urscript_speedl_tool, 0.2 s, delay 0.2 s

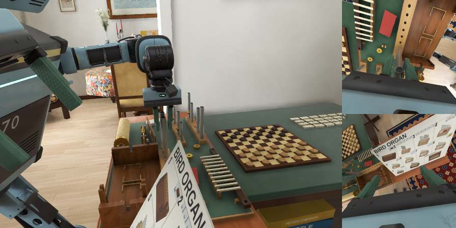R -144 89 227, 50 87 7, -5 11 -99, 110. L -37 280 634, -1 100 0, -99 -1 -15, 28. Base. Camera 453, -2 36 93, 100 5 0

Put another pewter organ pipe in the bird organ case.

speedl(in_tool([0.000, 0.000, 0.000, 0.00, 0.00, 0.00]), a=5) # right
rq_move(0) # right
speedl(in_tool([0.000, 0.000, -0.069, 0.00, 0.00, 0.00]), a=5) # left
rq_move(189) # left
set_base([0.000, 0.000, 0.00])
